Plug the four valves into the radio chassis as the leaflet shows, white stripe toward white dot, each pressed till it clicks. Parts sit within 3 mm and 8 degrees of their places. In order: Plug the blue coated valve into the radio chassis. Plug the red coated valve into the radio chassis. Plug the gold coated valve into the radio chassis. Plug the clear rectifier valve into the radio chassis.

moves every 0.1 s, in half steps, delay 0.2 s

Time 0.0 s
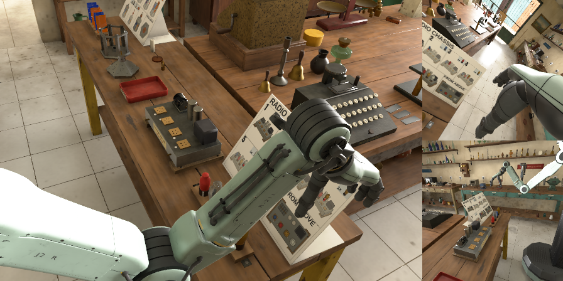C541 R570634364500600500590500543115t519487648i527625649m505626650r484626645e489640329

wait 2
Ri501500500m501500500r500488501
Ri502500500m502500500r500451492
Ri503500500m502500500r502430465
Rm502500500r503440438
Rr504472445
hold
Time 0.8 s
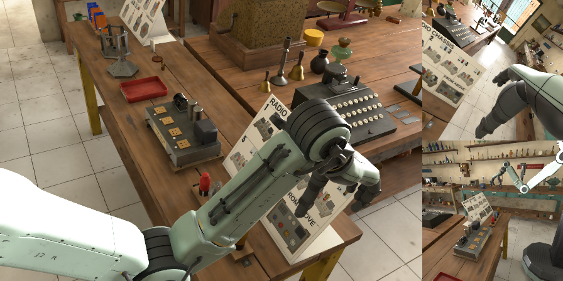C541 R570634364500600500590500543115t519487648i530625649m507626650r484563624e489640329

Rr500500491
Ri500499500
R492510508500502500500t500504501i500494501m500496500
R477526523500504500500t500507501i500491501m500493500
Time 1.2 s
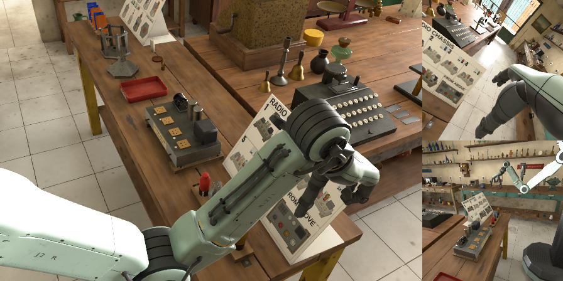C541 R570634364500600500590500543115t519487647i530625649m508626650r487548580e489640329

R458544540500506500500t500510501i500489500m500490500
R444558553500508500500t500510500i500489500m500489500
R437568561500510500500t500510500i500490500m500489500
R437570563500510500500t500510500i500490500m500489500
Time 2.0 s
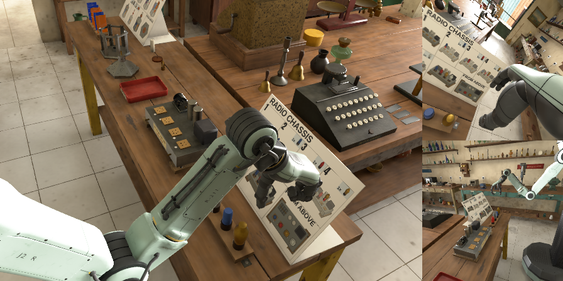C541 R550657384500600500595500532073t520509649i530600650m508603650r487548580e463655336

R437568561500508500500t500510500i500495500m500489500
R440566558500508500500t500509500i500495500m500495500
R449554548500508500500t500502500m500496500
R464540533500506500500t500503500
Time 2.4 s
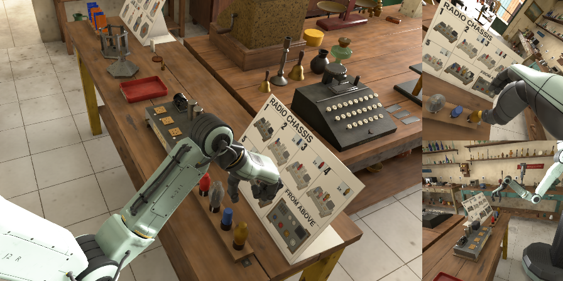C541 R535673398500600500597500525048t520521649i531589650m508589650r487548580e451660337

R480522519i500498500m500497500r500500499
R492508506t500509499i499495499m500495499r500500497
Rt500501500i499500500m500499500r500501500
Ri500501500m500501500r500500501
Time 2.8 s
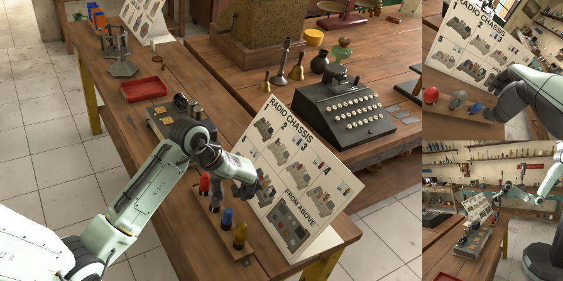C541 R528680405501600499598500522041t520525649i531586650m508586650r487548580e447661337

R500500500
hold
Ri500501500
hold
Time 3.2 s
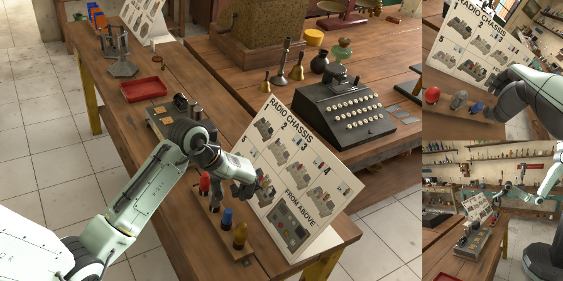C541 R528680405500600500598500522041t520526649i531586650m508586650r487548580e447661337

hold
R500526500502500501500
R499552502
R500570500
R500572500
R498562499
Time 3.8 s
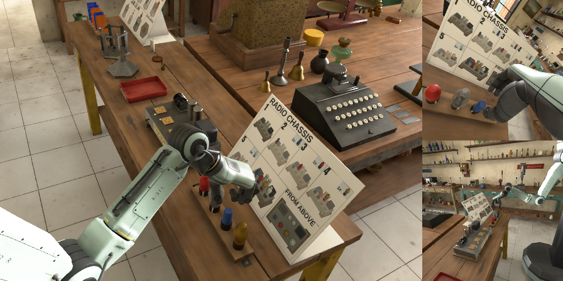C541 R528688405500600500598500522041t520526649i531586650m508586650r487548580e445662334

R500542500
R500522500
hold
hold
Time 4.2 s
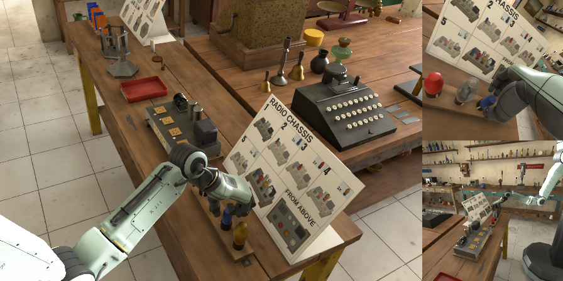C541 R528699405500600500598500522041t520526649i531586650m508586650r487548580e443663332

Rt500502500i500498500m500498500
Rt500506500i500495500m500495500
Rt500509500i500492500m500492500
Rt500511500i500490500m500490500
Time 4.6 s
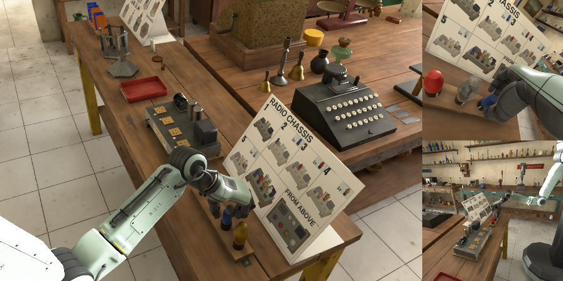C541 R528700405500600500598500522037t520528649i531584650m508584650r487548580e443663332

Rt500511500i500489500m500489500
Rt500501500i500498500m500499500
Rt501509497i499497499m500497498r500500498
Rt502520492i498493496m500493495r500500496
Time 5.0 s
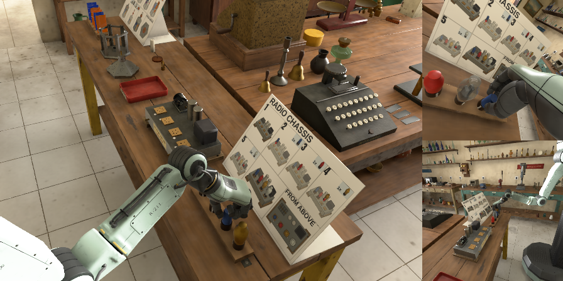C541 R528700405500600501598500522020t520536650i531575651m508575651r487548580e443663332

Rt503526490i498489496m500488494
Rt502524491r500500496
Rt502524492i499487496m499486495r500500497
Rr500500497
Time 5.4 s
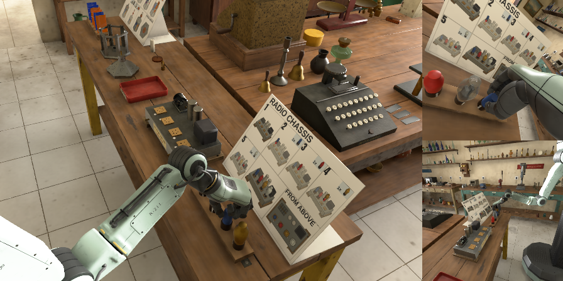C541 R528700405500600500598500522017t521539648i530576649m508576649r487548576e443663332

Ri498487496r500500497
R500496500r500501497
R500482500
R500464500t501524491r500501497
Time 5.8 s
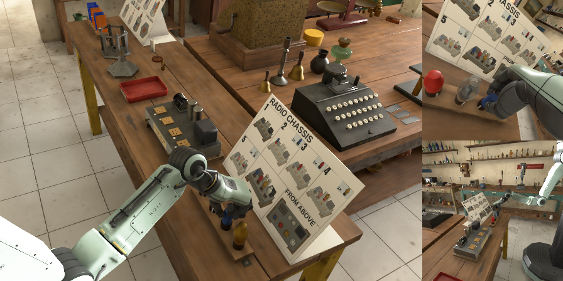C541 R528700405500600500598500522017t520539648i531574649m507575649r487548572e443663332

R500446500
R500430500
R500412500499500502500r500502499
R500400500
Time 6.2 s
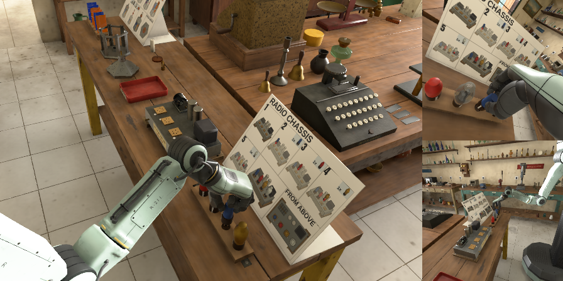C541 R528691405500600501598499522017t520539648i531574649m507575650r487549569e444663333

R501400502
R502408501
R500430500
R500452500
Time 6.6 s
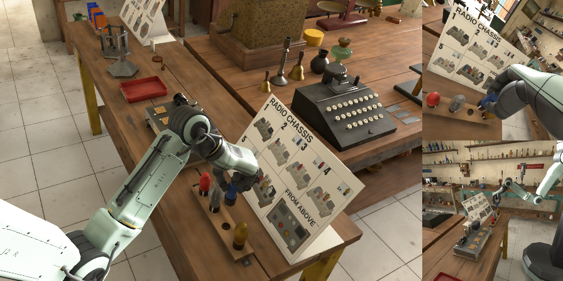C541 R528667405500600501598500522017t520539648i531574649m507575650r487551568e451658341

R500474500
hold
hold
hold
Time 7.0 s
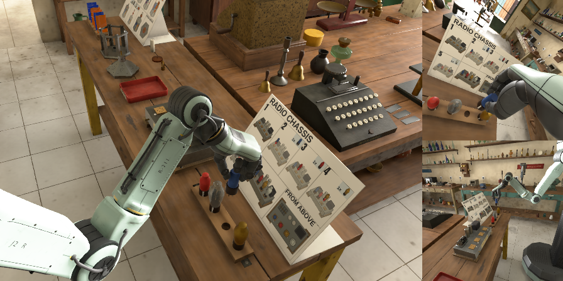C541 R528661405500600500598500522017t520539648i531574649m507575650r487551568e454657344

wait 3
B500500503
B500500512
B500500524
R497500503 B500500536
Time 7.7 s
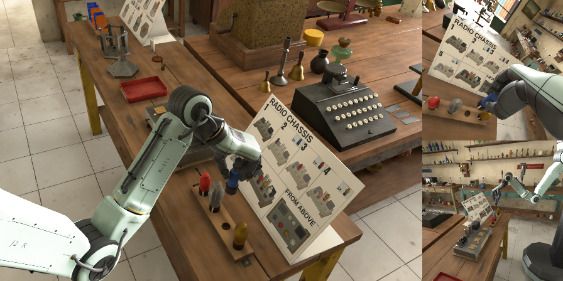C541 R527661406499600500597501523017t520539648i531574649m507575650r487551568e453656345

B500500546
B500500553
B500500557
B500500559
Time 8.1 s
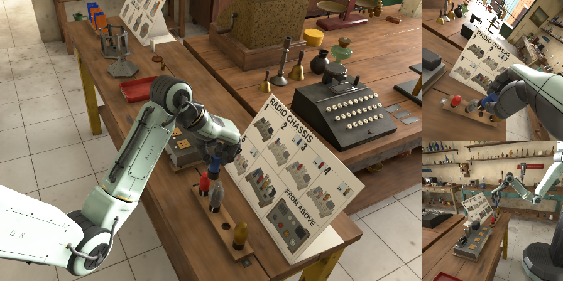C541 R511661422499600500593501536017t520539648i531574649m507575650r487551568e447656351

B500500557
B500500553
B500500546
B500500537
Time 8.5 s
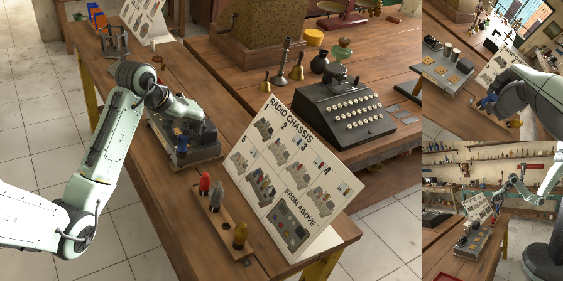C541 R488661439499600500586500552017t520539648i531574649m507575650r487551568e437656358

B500500525
Rt500524492m500486494r499500499 B500500513
R502498499 B504500507
B515500515
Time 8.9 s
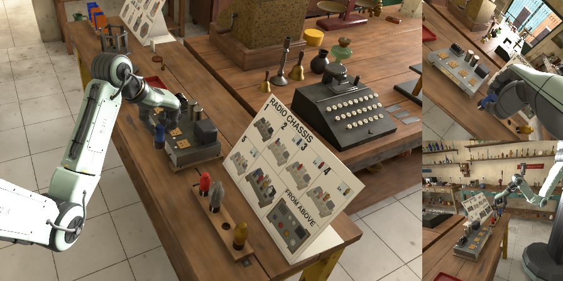C541 R477661446500600500581500558017t520539648i531574649m507575650r487551568e433656360

R504502501 B529501528
R502506507 B540501540
R501506511 B546502546
B547502548
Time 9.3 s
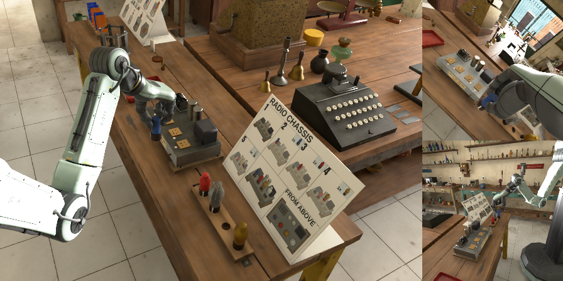C541 R472660459499600501576500565017t519538648i531574649m508575649r486551567e435657371

B543502542
B533501532
B520500520
R500496494
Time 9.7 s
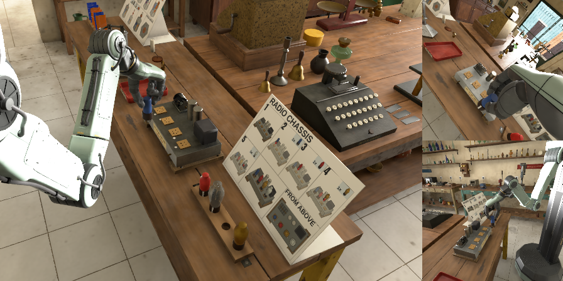C541 R463661481499600500568501573017t519538648i531574649m508575649r486551567e436656386

R500496492
hold
hold
hold
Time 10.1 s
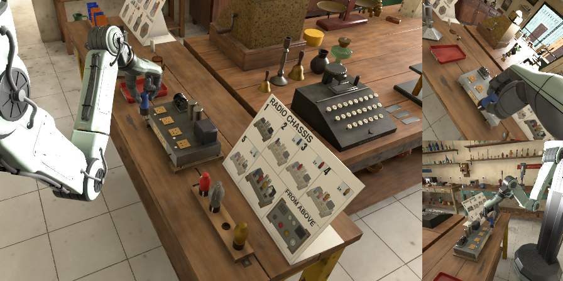C541 R461660483499600500566500575017t519538648i531574649m508575649r486551567e437657391

hold
hold
hold
R505504520500490500500
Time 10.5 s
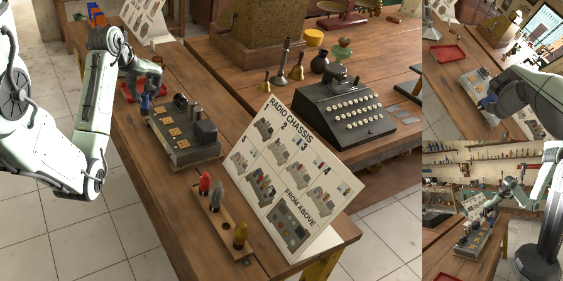C541 R461661484499600500566501575017t519538648i531574649m508575649r486551567e437657391

R510514546500480500500
R515522571502470499500
R517526586502462499500t502524492i498489497
R519524595502458499500
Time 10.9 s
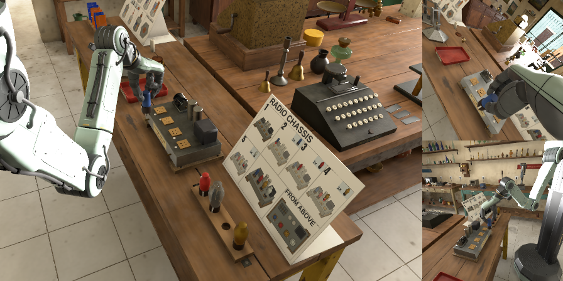C541 R463664493500600500555500583017t519538648i531574649m508575649r486551567e439654395

R520526599504456499500
R518530590504460499500
R518534578504466499500
R511538555506476500500
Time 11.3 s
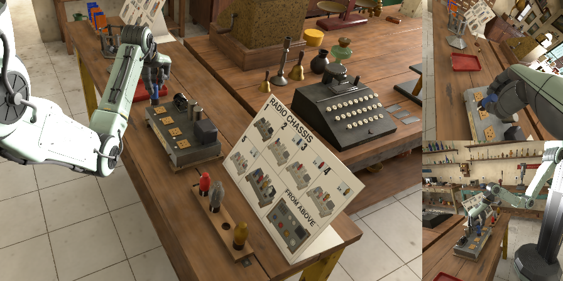C541 R467669511500600500530500596017t519538648i531574650m508575650r486551567e444648403

R507540533504486499500
R504540516504492499500
R502534507504496501500
R499522502
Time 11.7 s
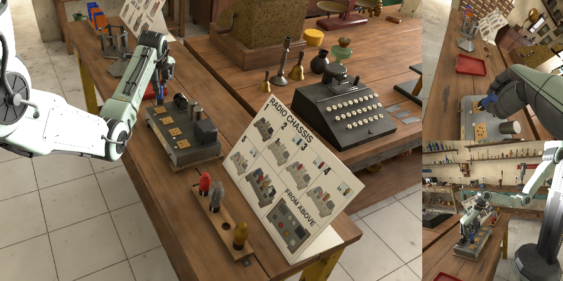C541 R469678522501600501514499599017t519538648i531574650m508575650r486551567e448642410

hold
R500500500
hold
hold
hold
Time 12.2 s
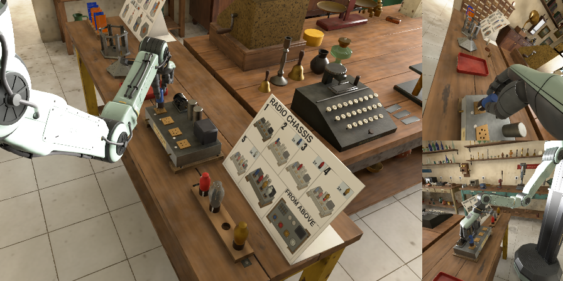C541 R469682523500600502513498599017t519538648i531574650m508575650r486551567e448642410

hold
R501502498
R501504498t503524491i498489496
R500504500
R500504500
R500506500
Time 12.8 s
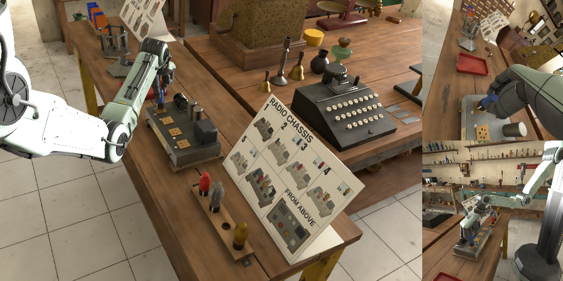C541 R469682523500600502513498599017t520538648i531574650m508575649r486551567e448642409

R498508499
R499508498
R501508498
hold
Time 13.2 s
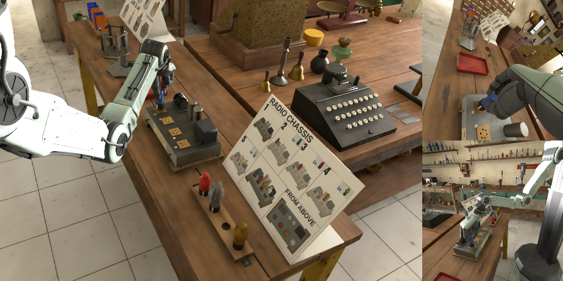C541 R469683523500600502513498599017t519538648i531574650m508575649r486551567e448643409

hold
R500504500
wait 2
R500510500
R500516500
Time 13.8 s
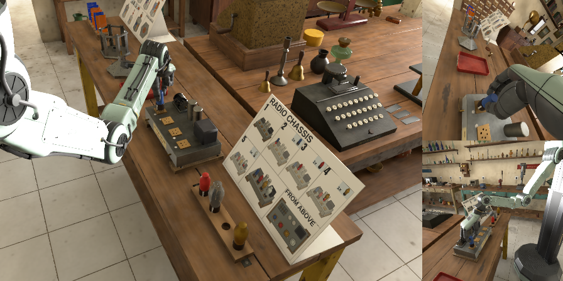C541 R469684523500600502513498599017t519538648i531574649m508575649r486551567e448643409

R501520498
R501522498
R499526498498500499500
R499530498
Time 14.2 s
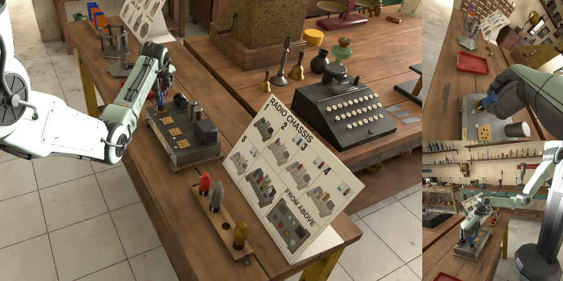C541 R469685523500600503513497599017t519538648i531573649m508575649r486551567e448643409

hold
R500522500
R500514500
R499506498
